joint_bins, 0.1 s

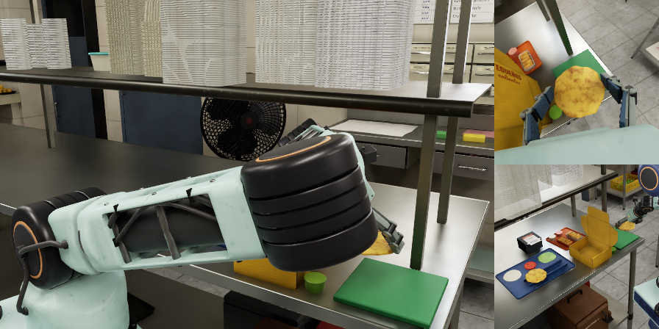R joints 82 71 95 130 -109 56 -118, 559 -99 157, 68 0 -74, -1 -100 -1, 107. Torso joints 410. Base. Camera -155 -561 532, 63 72 -27, 75 -66 -1

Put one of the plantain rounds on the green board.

119 134 118 119 117 127 130 186 128 128 128 128
